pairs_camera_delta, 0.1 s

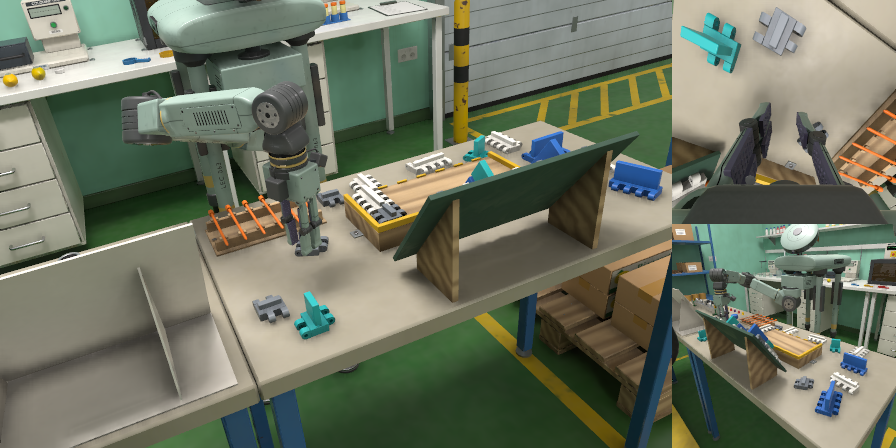R -63 25 1010, 10 85 51, -77 -26 59, 32. Base. Camera 1462, -10 -86 -51

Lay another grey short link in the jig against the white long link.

position x=-32 y=+36 z=-32 rotation rx=+1.6 ry=+13.5 rz=+8.2 | base forward=+0 left=+0 turn_left=+0.0
